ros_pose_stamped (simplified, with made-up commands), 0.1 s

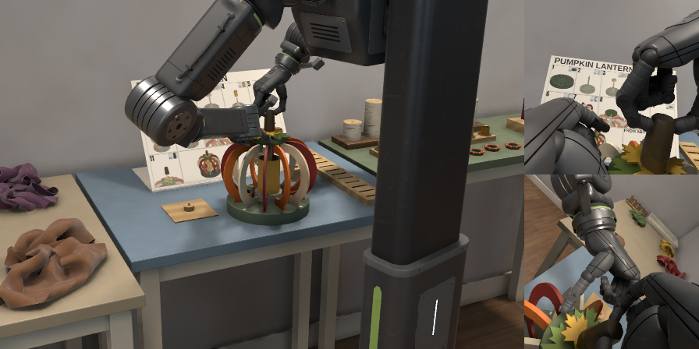R 354 -19 1036, 1 0 -100, 23 97 0, 9, tips 16 24 91, 16 53 92, 5 38 53, -9 36 47, -18 36 43. L 362 16 1002, 18 -78 -60, -97 -7 -21, 55, tips 13 7 104, 13 -86 105, 5 -36 62, -8 -33 56, -18 -33 50. Base. Camera -823 1020 1472, 71 -61 -35, -65 -76 1
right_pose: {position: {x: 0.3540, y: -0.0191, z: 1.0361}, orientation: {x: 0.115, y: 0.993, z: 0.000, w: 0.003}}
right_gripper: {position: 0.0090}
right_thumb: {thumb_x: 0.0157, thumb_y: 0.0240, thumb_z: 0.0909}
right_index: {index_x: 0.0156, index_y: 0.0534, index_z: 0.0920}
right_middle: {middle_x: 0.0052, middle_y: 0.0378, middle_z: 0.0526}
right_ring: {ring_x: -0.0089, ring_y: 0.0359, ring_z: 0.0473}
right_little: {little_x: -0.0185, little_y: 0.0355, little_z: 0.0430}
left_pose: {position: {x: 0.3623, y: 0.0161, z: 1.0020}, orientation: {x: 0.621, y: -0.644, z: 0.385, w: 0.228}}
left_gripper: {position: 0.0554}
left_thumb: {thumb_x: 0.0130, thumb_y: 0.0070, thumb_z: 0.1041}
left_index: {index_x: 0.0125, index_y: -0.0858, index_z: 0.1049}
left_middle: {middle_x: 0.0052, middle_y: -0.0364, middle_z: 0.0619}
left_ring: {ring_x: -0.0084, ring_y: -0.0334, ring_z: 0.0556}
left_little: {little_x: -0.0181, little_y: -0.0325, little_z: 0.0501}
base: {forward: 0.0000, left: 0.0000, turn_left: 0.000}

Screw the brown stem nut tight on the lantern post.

right_pose: {position: {x: 0.3534, y: -0.0200, z: 1.0317}, orientation: {x: 0.118, y: 0.993, z: -0.001, w: 0.002}}
right_gripper: {position: 0.0000}
right_thumb: {thumb_x: 0.0223, thumb_y: 0.0483, thumb_z: 0.0750}
right_index: {index_x: 0.0206, index_y: 0.0293, index_z: 0.0742}
right_middle: {middle_x: 0.0052, middle_y: 0.0378, middle_z: 0.0525}
right_ring: {ring_x: -0.0085, ring_y: 0.0357, ring_z: 0.0471}
right_little: {little_x: -0.0182, little_y: 0.0356, little_z: 0.0430}
left_pose: {position: {x: 0.3625, y: 0.0159, z: 1.0016}, orientation: {x: 0.621, y: -0.644, z: 0.385, w: 0.227}}
left_gripper: {position: 0.0551}
left_thumb: {thumb_x: 0.0130, thumb_y: 0.0071, thumb_z: 0.1041}
left_index: {index_x: 0.0127, index_y: -0.0862, index_z: 0.1049}
left_middle: {middle_x: 0.0052, middle_y: -0.0370, middle_z: 0.0615}
left_ring: {ring_x: -0.0084, ring_y: -0.0334, ring_z: 0.0557}
left_little: {little_x: -0.0179, little_y: -0.0326, little_z: 0.0501}
